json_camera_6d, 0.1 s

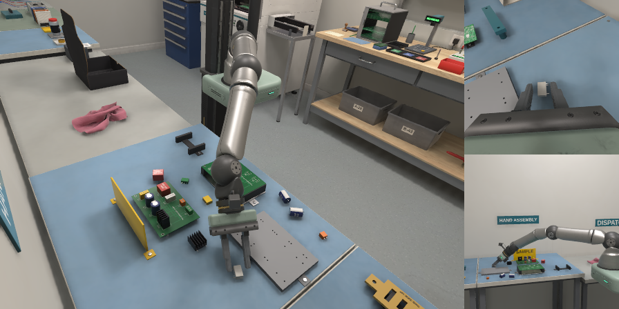R 14 257 682, 13 98 -18, -97 9 -22, 34. Base. Camera 1485, 7 -80 -59
{"arm": {"position": [0.014, 0.257, 0.682], "rotation": [0.197, -0.201, -0.959, -0.972, 0.085, -0.218], "gripper": 0.034}, "base": [0.000, 0.000, 0.000]}

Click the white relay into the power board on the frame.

{"arm": {"position": [0.014, 0.263, 0.682], "rotation": [0.196, -0.202, -0.959, -0.972, 0.085, -0.217], "gripper": 0.034}, "base": [0.000, 0.000, 0.000]}
